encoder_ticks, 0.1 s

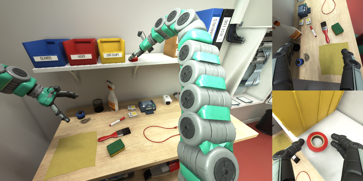R joints -9 11 7 4 26 31 39, 750 -72 490, 50 58 -64, 81 -57 12, 72, tips 0 -45 146, 12 44 146, -12 45 147. L joints 11 2 18 21 2 28 -21, 524 285 283, 27 -55 -79, -95 -4 -30, 126, tips 0 75 145, 12 -74 147, -12 -74 147. Camera 40 -9 637, 87 -9 -49, -10 -99 0
1946,2178,2128,2098,2338,2399,2488,72,0,-45,146,12,44,146,-12,45,147,2174,2070,2252,2284,2070,2363,1813,126,0,75,145,12,-74,147,-12,-74,147

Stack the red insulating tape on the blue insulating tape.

1944,2177,2126,2103,2338,2392,2484,73,0,-45,146,12,44,146,-12,44,147,2174,2070,2252,2284,2070,2363,1813,126,0,75,145,12,-74,147,-12,-74,147
